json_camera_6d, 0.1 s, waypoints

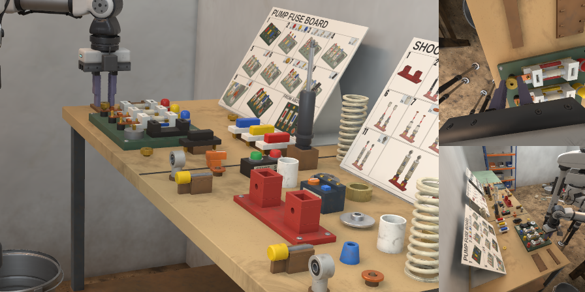R -269 -106 1706, -6 96 27, 89 -7 44, 22. Base. Camera 1208, 6 -96 -28
{"arm": {"position": [-0.269, -0.106, 1.706], "rotation": [-0.446, -0.268, 0.854, 0.893, -0.075, 0.444], "gripper": 0.022}, "base": [0.000, 0.000, 0.000]}

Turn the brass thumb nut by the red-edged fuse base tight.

{"arm": {"position": [-0.269, -0.106, 1.706], "rotation": [0.288, -0.246, 0.926, 0.956, 0.131, -0.262], "gripper": 0.000}, "base": [0.000, 0.000, -0.001]}
